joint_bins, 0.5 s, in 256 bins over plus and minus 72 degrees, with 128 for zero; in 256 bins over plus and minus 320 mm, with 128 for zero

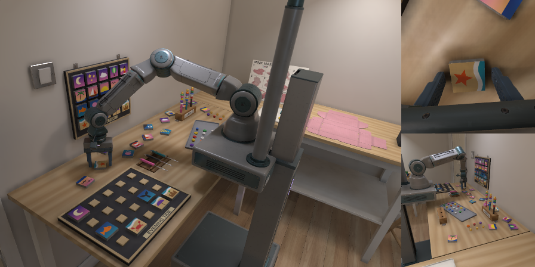R joints -8 73 48 81 -61 54 -60, 541 354 816, 1 0 -100, 72 69 1, 70. Torso joints 592. Base. Camera -259 1006 1536, 40 -78 -48, -86 -50 9

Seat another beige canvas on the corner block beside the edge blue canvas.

128 128 128 128 128 128 128 101 128 128 128 128
